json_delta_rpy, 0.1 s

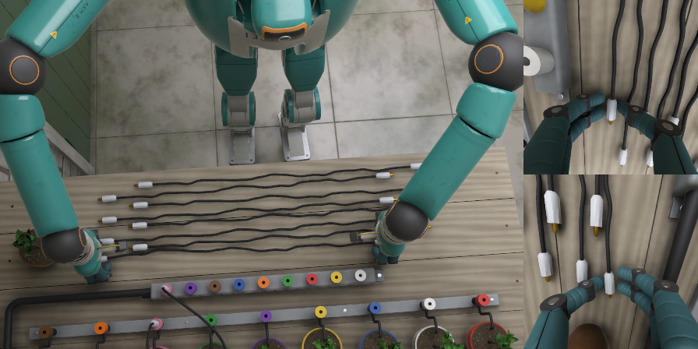R 535 -406 16, 0 0 -100, 99 12 0, 16, tips 0 -18 145, 12 16 146, -12 16 146. L 542 190 17, 1 1 -100, -100 0 -1, 16, tips 0 18 145, 12 -16 146, -12 -16 146. Base. Camera 707 -79 1221, -27 2 -96, 8 100 0

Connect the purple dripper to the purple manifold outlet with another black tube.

{"right": {"grip": 0.10, "thumb": {"thumb_x": 0.0, "thumb_y": 2.8, "thumb_z": -1.0}, "index": {"index_x": 0.0, "index_y": -1.8, "index_z": -0.9}, "middle": {"middle_x": 0.0, "middle_y": -3.8, "middle_z": -0.7}}}
